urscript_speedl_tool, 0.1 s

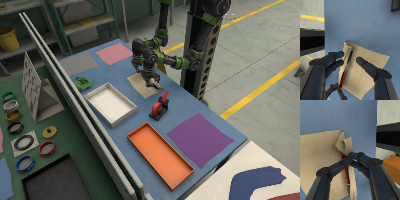R -74 889 1170, 34 92 22, 77 -40 49, 0, tips 0 -4 142, 12 5 144, -12 6 144. L 3 856 988, 32 90 30, -67 44 -60, 28, tips 0 23 145, 12 -22 147, -12 -22 147. Base. Camera 944, -2 72 69, 100 3 0

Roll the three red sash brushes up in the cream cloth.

speedl(in_tool([0.000, 0.000, 0.000, 0.00, 0.00, 0.00]), a=5) # right
rq_move(254) # right
set_thumb([0.000, 0.000, 0.000]) # right
set_index([0.000, 0.000, 0.000]) # right
set_middle([0.000, 0.000, 0.000]) # right
speedl(in_tool([-0.001, -0.025, 0.001, -0.54, 0.05, 0.12]), a=5) # left
rq_move(198) # left
set_thumb([0.000, 0.000, 0.000]) # left
set_index([0.000, 0.000, 0.000]) # left
set_middle([0.000, 0.000, 0.000]) # left
set_base([0.000, 0.000, 0.00])
